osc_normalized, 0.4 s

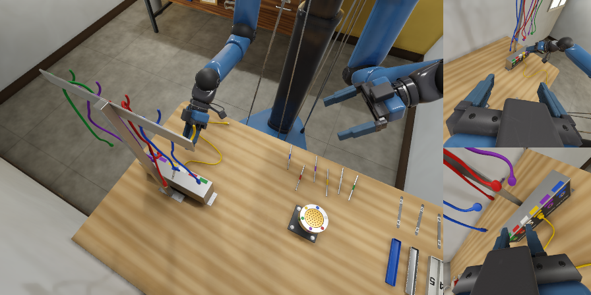R 630 -124 192, 76 11 -64, -31 -81 -50, 36. L 439 237 394, 55 -66 -50, -77 -64 0, 94. Base. Camera 858 198 831, -39 -30 -87, -57 82 -3

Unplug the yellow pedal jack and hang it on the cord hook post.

[0.005, -0.111, -0.313, -0.335, 0.016, 0.278, 0.23, 0.000, 0.000, 0.000, 0.000, 0.000, 0.000, -1.00, 0.000, 0.000, 0.000]
